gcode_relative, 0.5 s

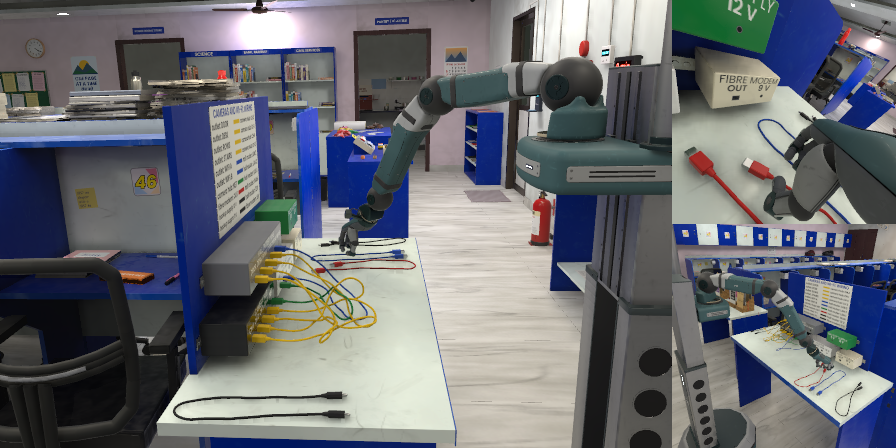R 571 -453 33, 23 12 -97, 46 -89 0, 16, tips 17 25 106, 17 68 107, 6 43 74. Base. Camera 398 1186 546, 12 -96 -24, -99 -11 -3

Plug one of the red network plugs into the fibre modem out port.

G91 G1 X14.2 Y7.0 Z-29.3 A0.0 B0.5 C1.3 S13.2
M100 (thumb) 1.0 -1.7 0.9
M100 (index) 0.3 1.6 1.0
M100 (middle) 0.0 -0.1 2.3
